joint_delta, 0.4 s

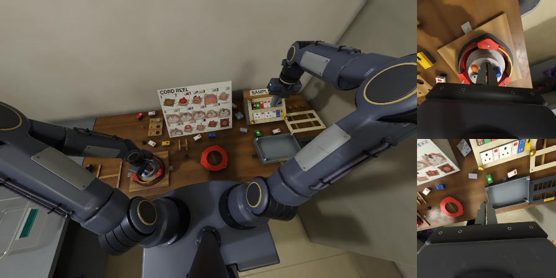R joints 16 15 1 89 -21 71 1, 438 -382 1116, 0 0 -100, -17 -98 0, 3. L joints 20 32 6 133 -70 25 -67, 312 257 883, 1 1 -100, -87 50 0, 3. Torso joints 591. Base. Camera 35 -13 1588, 49 -8 -87, -16 -99 0

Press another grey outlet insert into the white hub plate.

R499498501498500504500503 L497495501502504503499504 T498 B500500500
